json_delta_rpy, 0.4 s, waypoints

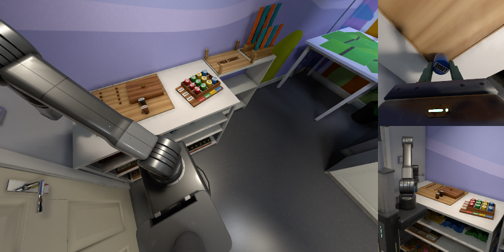R 489 296 63, 0 0 -100, -55 -84 1, 40. Base. Camera -108 -28 720, 46 -23 -86, -44 -90 0

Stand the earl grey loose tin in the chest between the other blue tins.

{"arm": {"position": {"x": 3.2, "y": -25.6, "z": 56.5}, "grip": 0.27}}
